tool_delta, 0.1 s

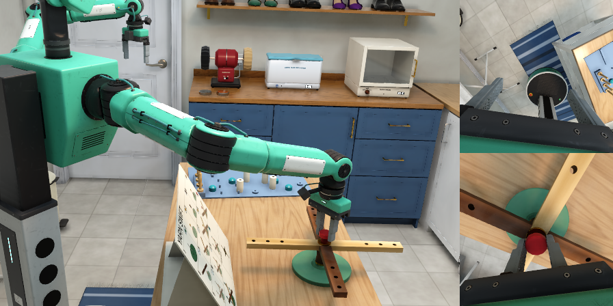R 294 698 1173, 0 100 0, -60 0 80, 34. L -377 386 2016, 0 100 0, 80 0 -60, 110. Base. Camera 818, 1 37 93, 100 -4 0

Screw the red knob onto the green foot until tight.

R501500499500500494491 L500499501500500500500 B500500500
